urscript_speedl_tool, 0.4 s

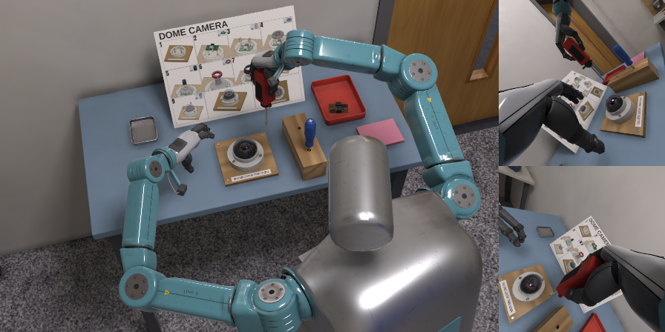R -2 1203 1131, 0 100 -2, -65 1 76, 36, tips 19 22 125, 23 73 125, 6 73 125. L -182 1321 1010, 24 88 41, -48 47 -74, 91, tips 15 6 124, 23 -99 125, 6 -100 125. Base. Camera 1487, -3 81 59, 100 4 0

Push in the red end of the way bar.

speedl(in_tool([-0.053, -0.024, 0.002, 0.01, -0.01, -0.70]), a=5) # right
rq_move(200) # right
set_thumb([0.000, 0.000, 0.000]) # right
set_index([0.000, 0.000, 0.000]) # right
set_middle([0.000, 0.000, 0.000]) # right
speedl(in_tool([-0.054, 0.058, 0.002, -0.21, 0.09, 0.13]), a=5) # left
rq_move(15) # left
set_thumb([0.000, 0.000, 0.000]) # left
set_index([0.000, 0.000, 0.000]) # left
set_middle([0.000, 0.000, 0.000]) # left
set_base([0.000, 0.000, 0.000])
